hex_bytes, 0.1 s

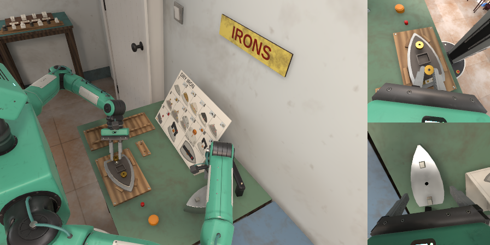R 151 866 588, 0 100 1, -41 0 91, 110. L -257 876 744, 4 80 -60, -100 0 -6, 22. Base. Camera 936, 3 67 74, 100 -4 0

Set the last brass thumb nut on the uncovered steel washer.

800800800800800800000800804806800800800DCE800800800
